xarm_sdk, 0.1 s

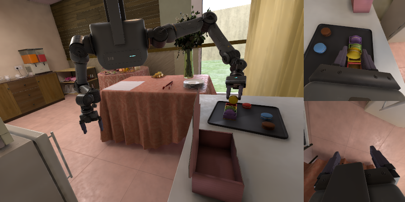R 197 -253 728, 0 0 -100, 0 -100 0, 94. L 361 562 888, 61 -50 -62, -68 -73 -7, 43. Base. Camera 994 71 1184, -93 8 -37, 13 99 -11
right.set_servo_cartesian([196.6, -253.3, 728.3, -180.0, 0.0, 0.0])
right.set_gripper_position(850)
left.set_servo_cartesian([361.3, 561.6, 888.3, -173.2, -51.3, -48.2])
left.set_gripper_position(391)
base.move(0.0, 0.0, 0.0)

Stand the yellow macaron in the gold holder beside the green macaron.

right.set_servo_cartesian([196.7, -253.4, 728.3, -180.0, 0.0, 0.0])
left.set_servo_cartesian([359.4, 557.8, 879.3, -177.1, -57.4, -41.5])
left.set_gripper_position(383)
base.move(-0.1, 0.1, 0.0)
